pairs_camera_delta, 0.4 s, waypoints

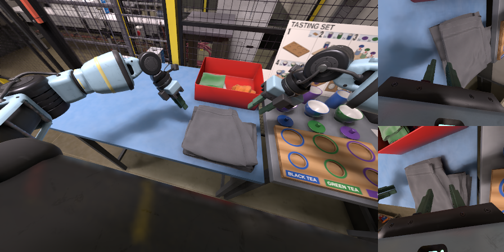R 254 -67 472, -32 36 88, 91 37 17, 40. L -28 -89 555, 51 58 63, 60 29 -75, 25. Base. Head 14 54. Camera 503, 0 -58 -81

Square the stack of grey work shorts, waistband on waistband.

R: position x=+0 y=+0 z=+0 | L: position x=+41 y=-16 z=+46 rotation rx=-16.0 ry=-6.1 rz=-18.8 grip=+3 | base forward=+0 left=+0 turn_left=+0.0
